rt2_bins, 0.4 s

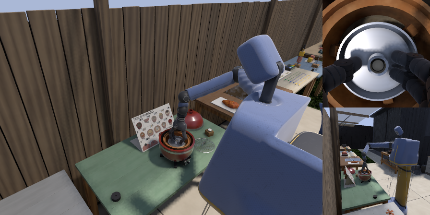R 648 -238 180, -2 14 -99, 98 18 1, 44, tips 0 -34 176, 15 32 178, -15 33 178. Base. Camera -162 720 1211, 62 -59 -51, -68 -74 3

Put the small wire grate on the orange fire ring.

0 128 128 136 128 128 128 186 128 132 128 128 125 128 128 123 128 128 128 128
